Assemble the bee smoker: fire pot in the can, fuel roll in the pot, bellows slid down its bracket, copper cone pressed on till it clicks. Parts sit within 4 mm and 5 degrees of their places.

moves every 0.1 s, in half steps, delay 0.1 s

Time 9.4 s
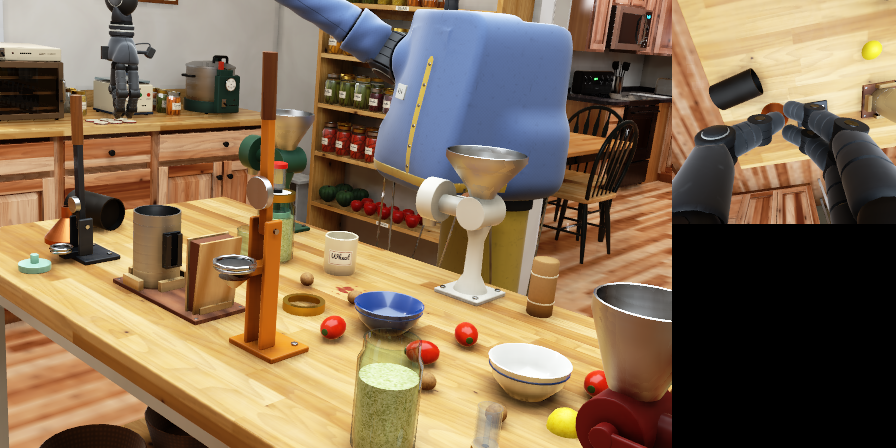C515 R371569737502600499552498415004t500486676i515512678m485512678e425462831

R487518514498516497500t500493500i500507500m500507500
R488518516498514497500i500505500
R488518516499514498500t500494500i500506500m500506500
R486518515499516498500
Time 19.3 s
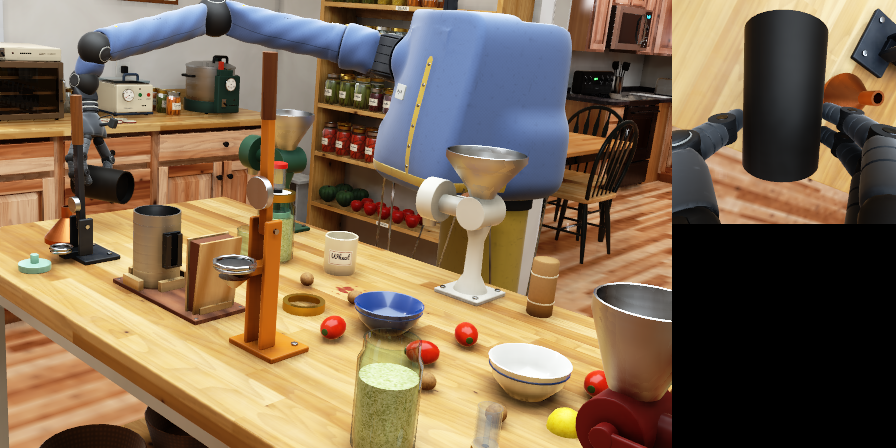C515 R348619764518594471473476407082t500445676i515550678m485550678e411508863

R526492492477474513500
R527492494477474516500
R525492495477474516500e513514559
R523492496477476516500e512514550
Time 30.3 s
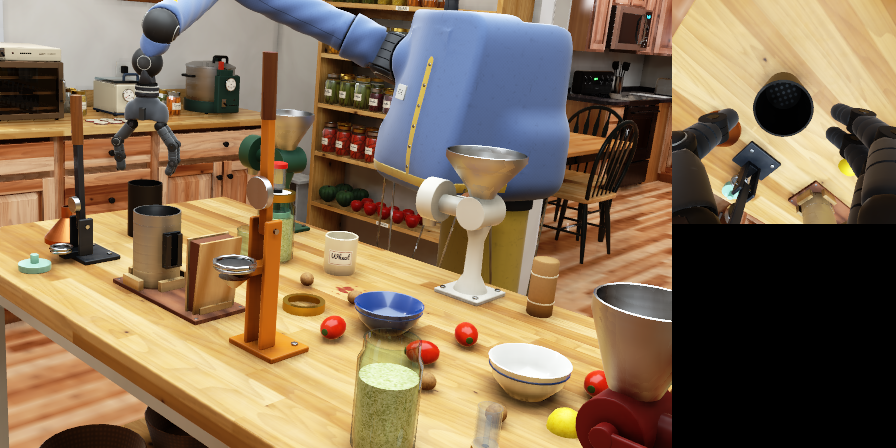C515 R384608751500600500600500496103t500437677i515562678m485563678e417480846

R503546498t500503500i500497500m500498500
R504530500t500509500i500492500m500493500e493520495
R504512500t500501500i500498500m500498500e496508498
Rt500497500i500502500m500501500
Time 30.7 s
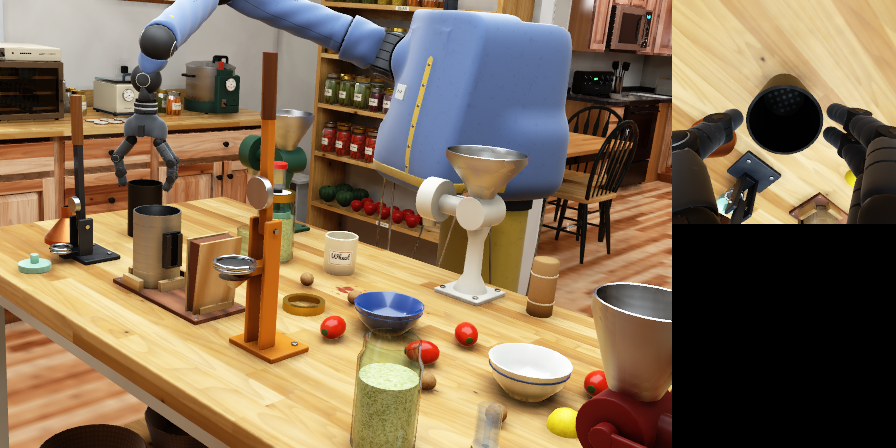C515 R384615751500600500600500496091t500443677i515557678m485558678e415484845

hold
Rt500502500i500495500m500496500
R502498499t500505500i500495500m500496500
Rt500505500i500495500m500496500
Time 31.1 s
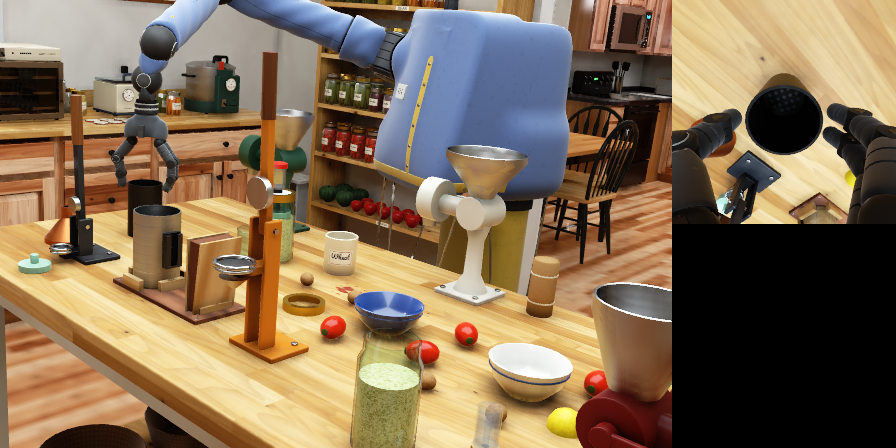C515 R384615751500600500600500496093t500441677i515556678m485557678e415484845

Rt500503500i500495500m500496500
Ri500495500m500496500
Rt500502500i500495500m500496500
Rt500504500i500495500m500495500
Rt500504500i500500501m500495500
Rt500499500i500501500m500495500
Rt500504500i500496500m500497500
Rt500512499i500490499m500491499
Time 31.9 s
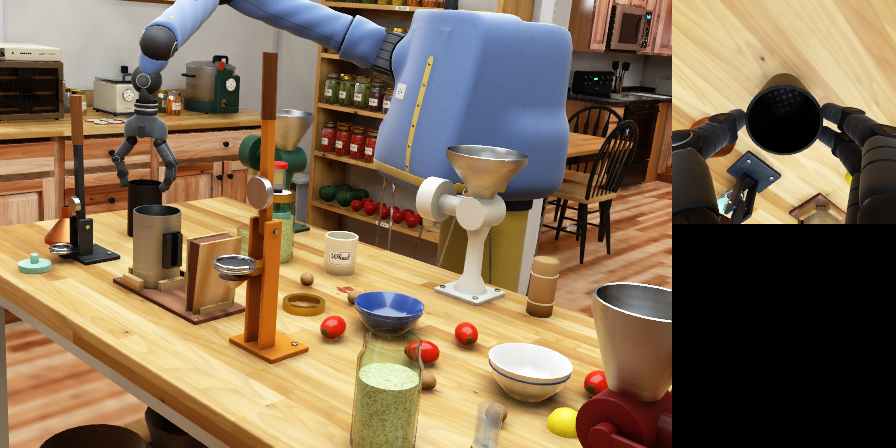C515 R384615751500600500600500496082t500446677i515550678m485551678e415484845

Rt500521497i500484498m500486498
Rt500522497i500484498m500485498
Rt500522497i500482498m500483498
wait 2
R503480498
R503462498
R503438501
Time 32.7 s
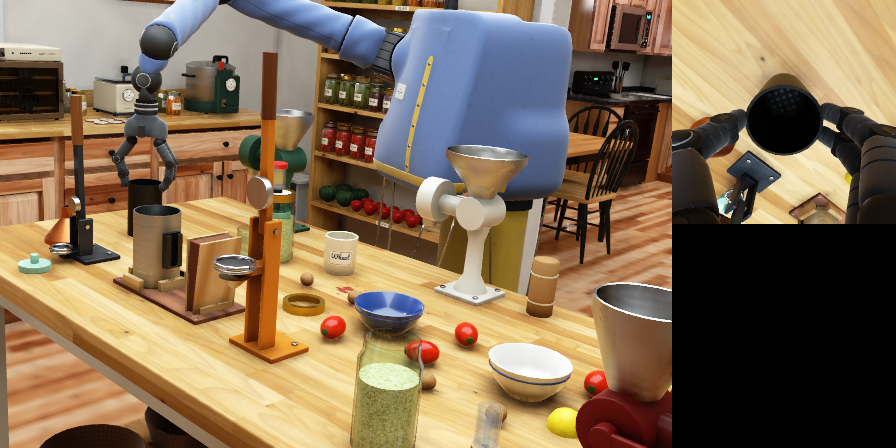C515 R383613751500600500600500496080t500447676i515550678m485550678e416482845

R504418500
R503400498e520450507
R505396497e523446501
R506394490e522450494
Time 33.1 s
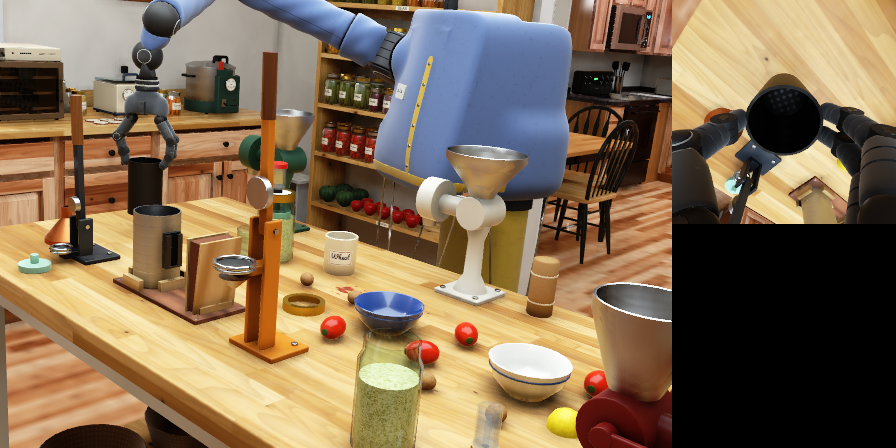C515 R384595751500600500600500496080t500447676i515550678m485550678e420471848

R508396477e521454484
R514402460e520456466
R520416443e520460450
R527434425e515470434
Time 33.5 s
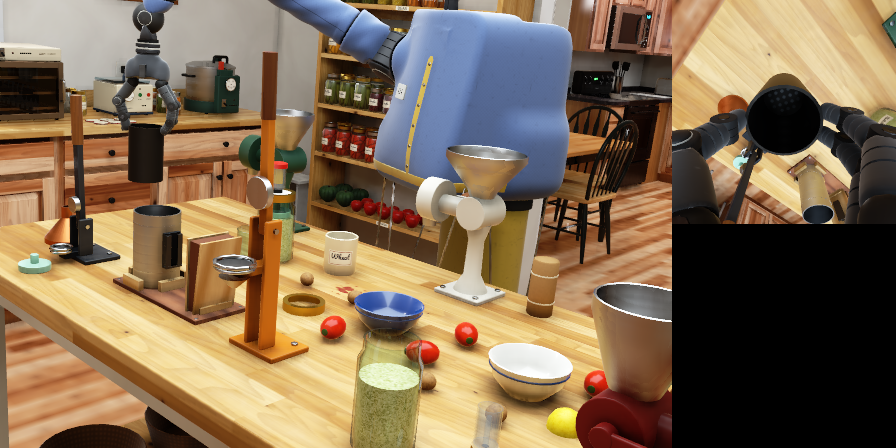C515 R386573744500600500600500496080t500447676i515550678m485550678e425460842

R532450411e511482422
R534470405e509492414
R534486402e518486407
R535494400e525482403
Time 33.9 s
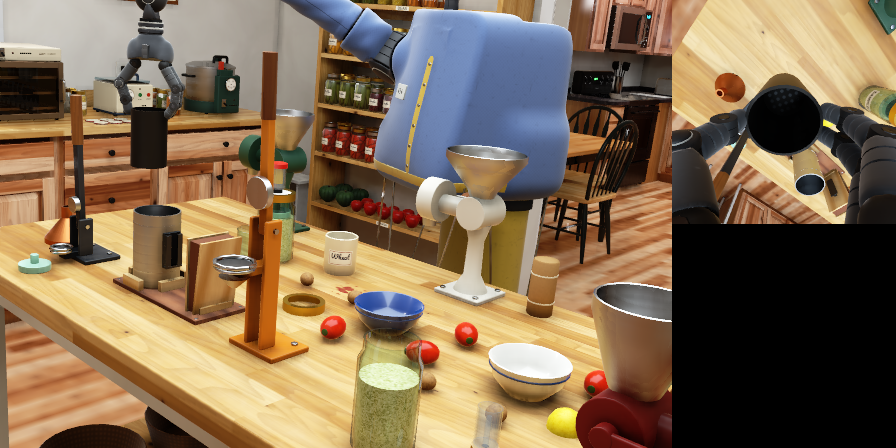C515 R393564722500600500600500496080t500447676i515550678m485550678e430456823

R536494401e523492407
R535496400e518506410
R535498400
R535498400
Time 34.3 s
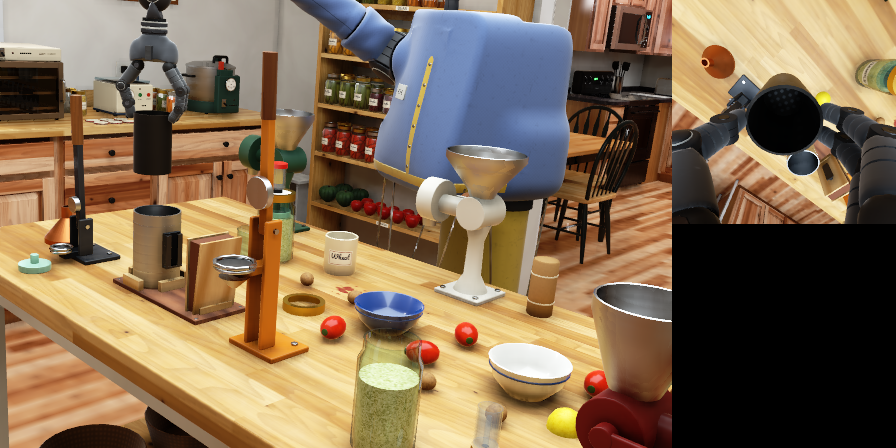C515 R401564700500600501600500496080t500447676i515550678m485550678e435455802

R534498402
R534496402
R537498399e536520401
R537498399e542520400
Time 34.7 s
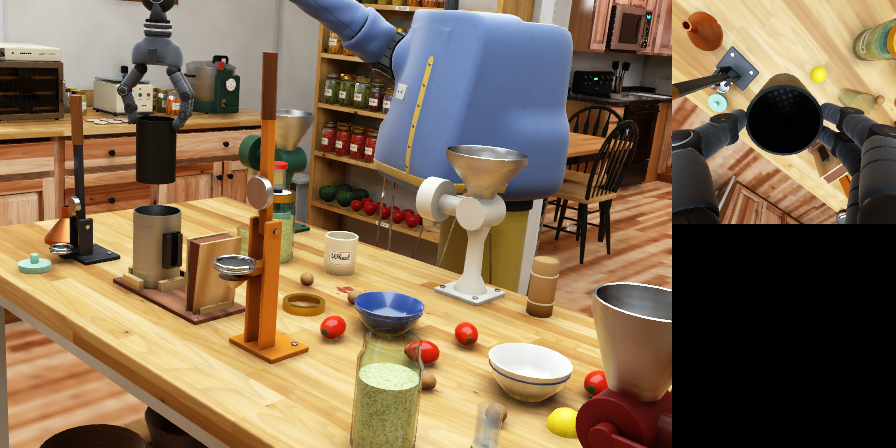C515 R407564680501600501600500496080t500447676i515550678m485550678e442458781

R535496400
R534496402
R531498409
R527498425
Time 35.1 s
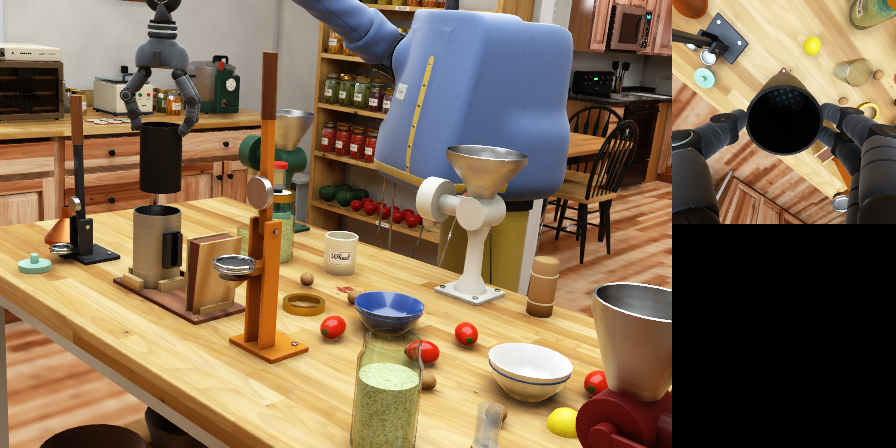C515 R414564658501600500600499496080t500447676i515550678m485550678e454464760

R522498446
R513496470
R506496487
R504498495
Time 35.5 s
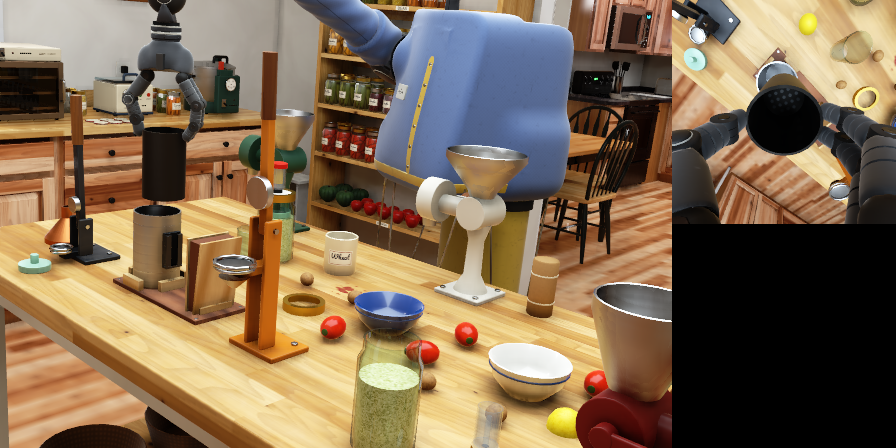C515 R418564648500600500600500496080t500447676i515550678m485550678e460467752

R502498496
R502498496
hold
hold
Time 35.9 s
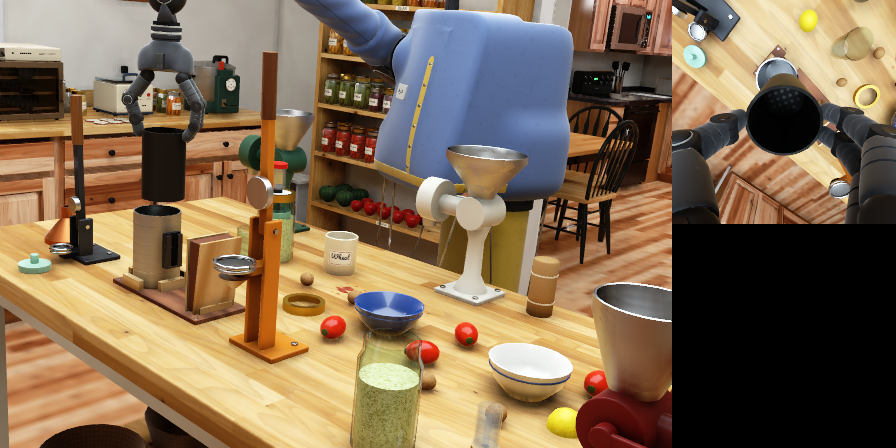C515 R418564647500600500600500496080t500447676i515550678m485550678e460467751

R504496502
hold
hold
hold
R502498503
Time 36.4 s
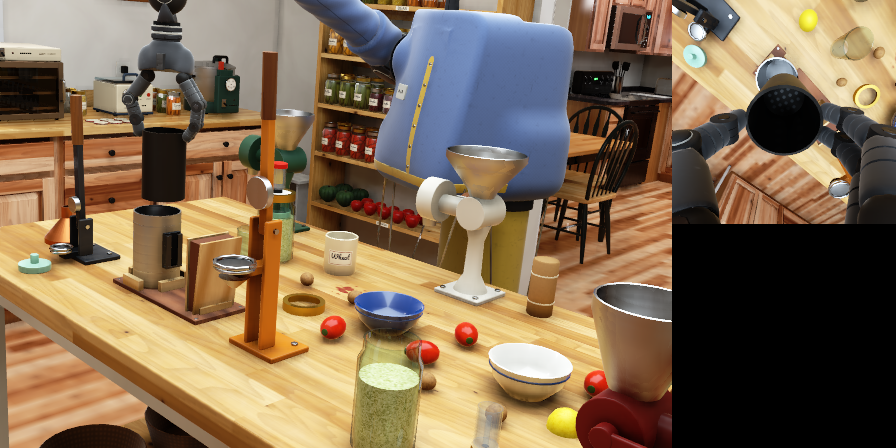C515 R418564647500600500600500496080t500447676i515550678m485550678e460467751

hold
hold
hold
R495506512
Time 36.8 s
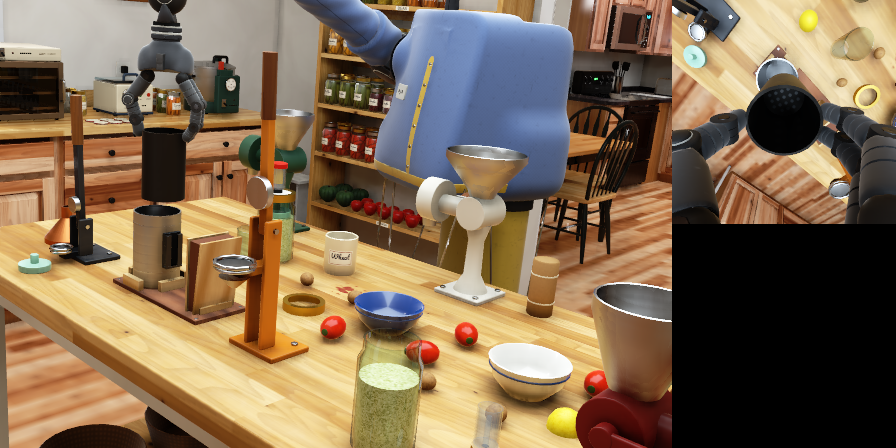C515 R418564647500600500600500496080t500447676i515550678m485550678e460467751

R489516522
R485524527
R485528527
R492524518
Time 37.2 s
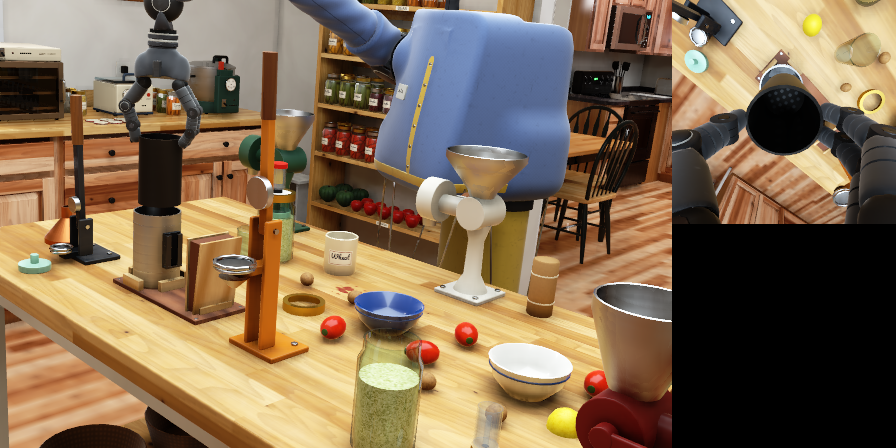C515 R414570653500600500600500496080t500447676i515550678m485550678e454469756

R500520509
R503522501
R504528500
R504540500
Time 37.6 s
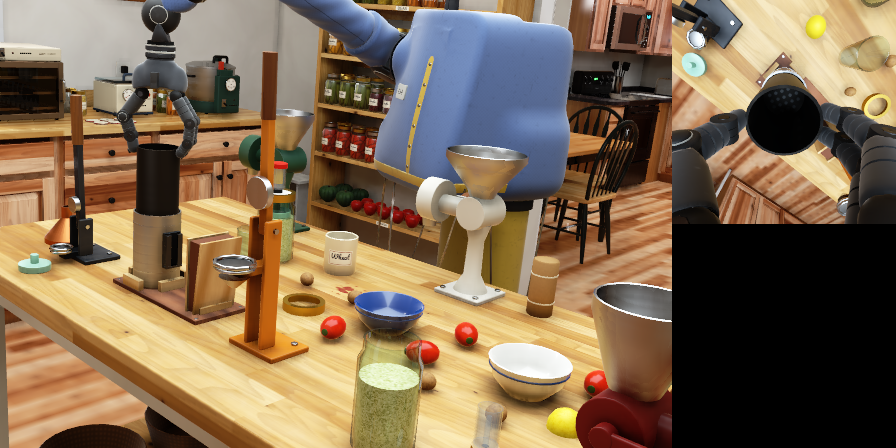C515 R414575653500600500600500496080t500447676i515550678m485550678e451472757

R503550501e489532493
R501554502e489534493
R503556501e487538494
R503554501
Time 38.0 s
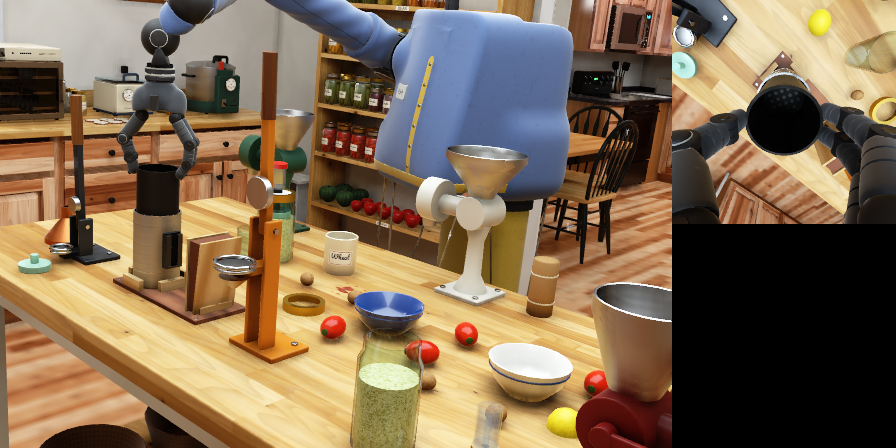C515 R414588653500600500600500496080t500447676i515550678m485550678e448478756

R503552501
R503552501
R503544501
R503532501
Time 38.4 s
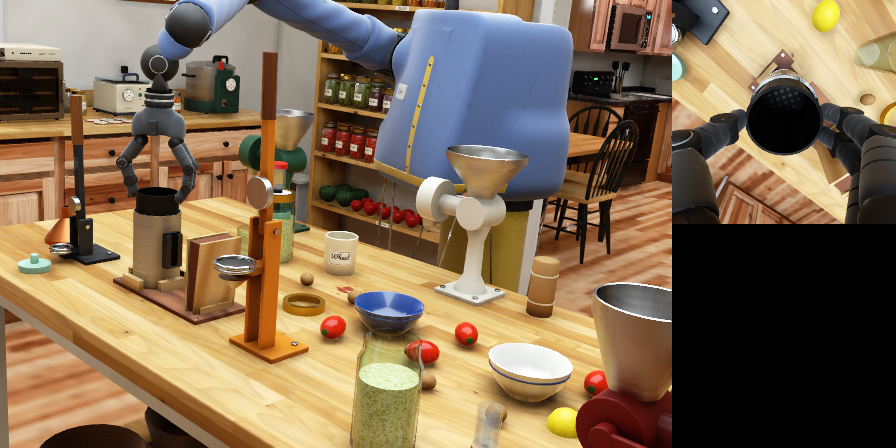C515 R413601653500600500600500496080t500447676i515550678m485550678e446485756

R503518501
R504506500
R504500500
hold
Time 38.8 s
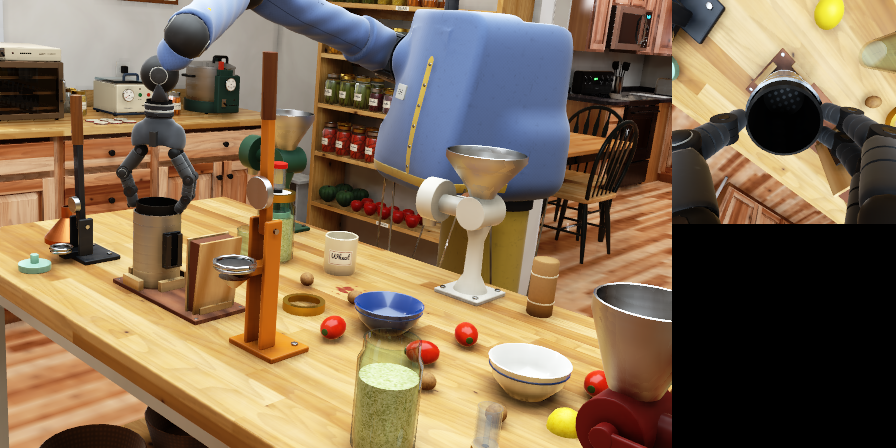C515 R414603653500600500600500496080t500447676i515550678m485550678e445487756

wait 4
R503496498
hold
hold
hold
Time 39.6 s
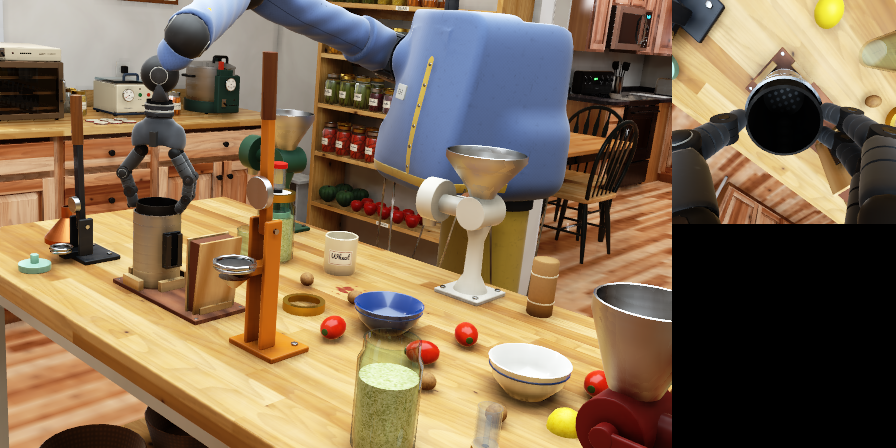C515 R414603653500600500600500496081t500447676i515550678m485550678e445487755

R503498501t500511499i500491499m500491499
Rt500499500i500499500m500499500
Rt500499500i500501500m500502500
Rt500498500i500503500m500503500
Rt500497500i500504500m500504500
Rt500495500i500507500m500506500
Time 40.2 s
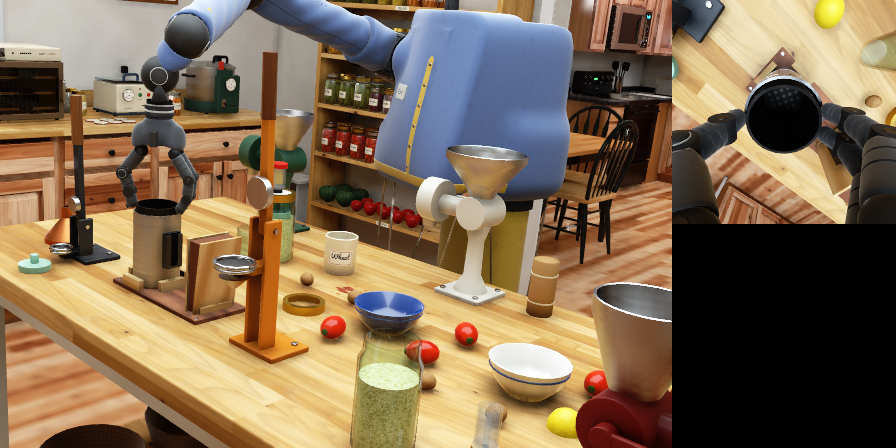C515 R414603653500600500600500496086t500444676i515552678m485553678e445487755

Rt500497500i500505500m500505500
hold
hold
R503498501
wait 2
R503484501
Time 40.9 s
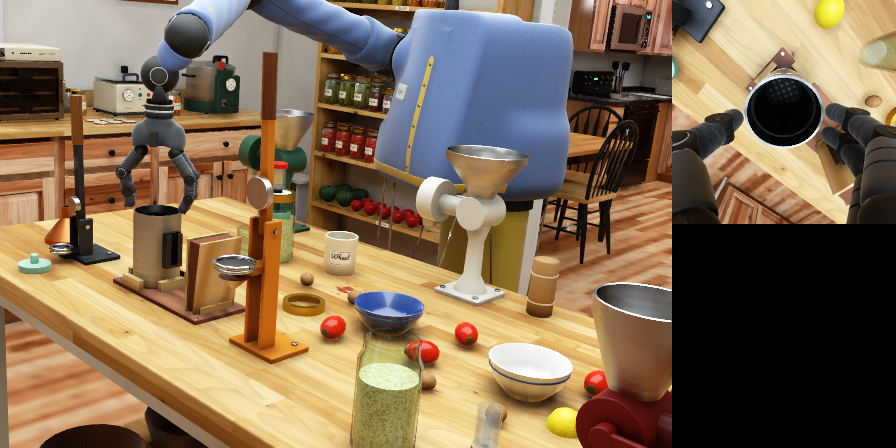C515 R414603653500600500600500496094t500441676i515557678m485558678e445487755

R504466502
R505446504500502500500
R510432510500506500500t500501500
R520424523500516500500t500505500i500497500m500498500e500458525
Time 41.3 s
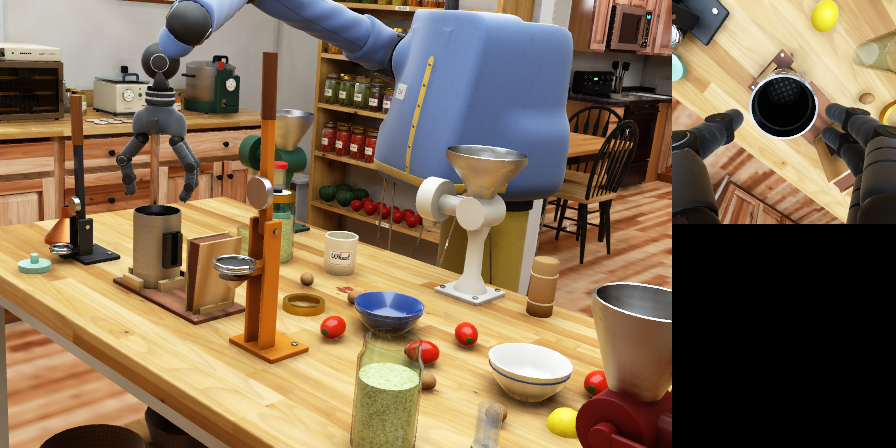C515 R414592654500600500600500494094t500441676i515557678m485558678e446480758

R529428539500526500500t500503500m500497500e490458540
R534448548499532498500t500504500e477472550
R534472548501532497500t500510500i500492500m500492500e476488546
R525490536502524499500t500502500i500499500m500499500e485494529
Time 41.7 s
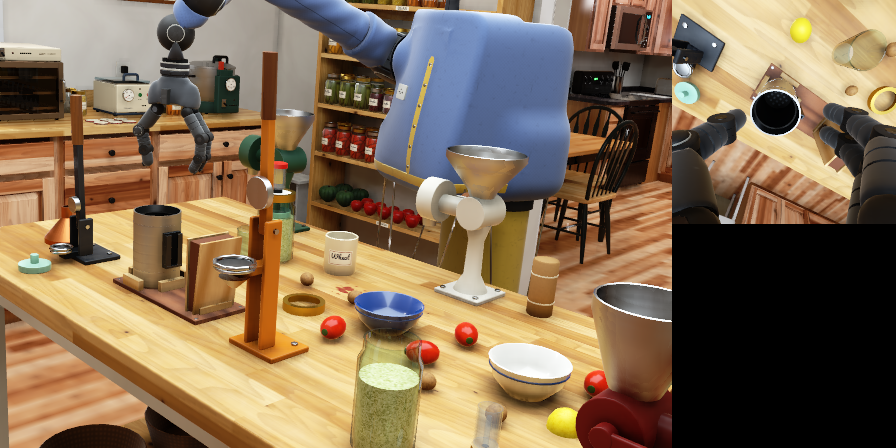C515 R421581663500600499596500472084t500447676i515553678m485554678e441472770

R520498523502516499500t500498500m500499500e494494515
R512498509m500502500e499498503
Re502504495
R504498500
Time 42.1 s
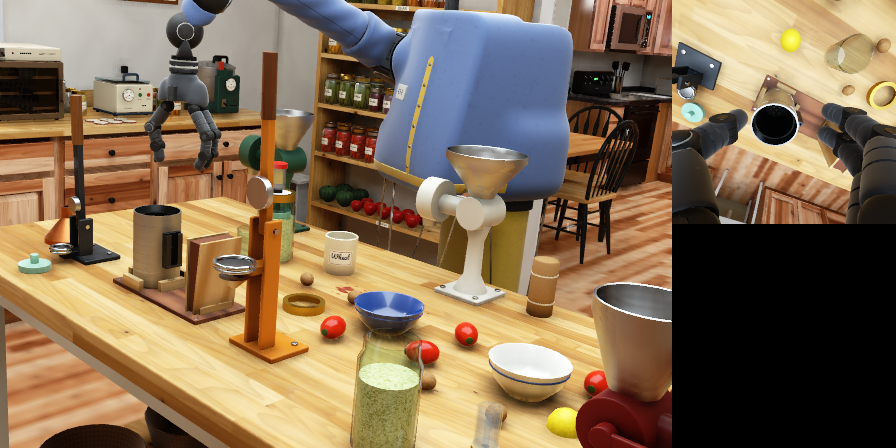C515 R423581666500600499594500466085t500445676i515553678m485553678e440470773

hold
hold
B497500506
B491500515
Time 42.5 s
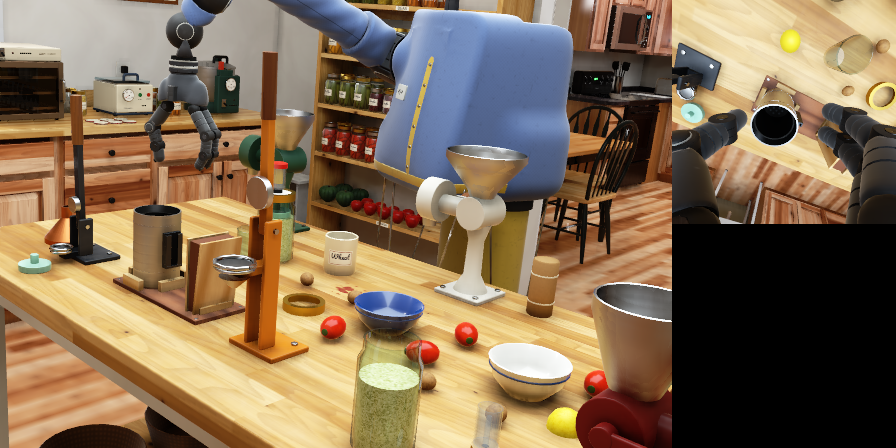C515 R424581665500600499594500466086t500445676i515553678m485553678e441470772

B485500525
B479500536
B473500545
B468500554
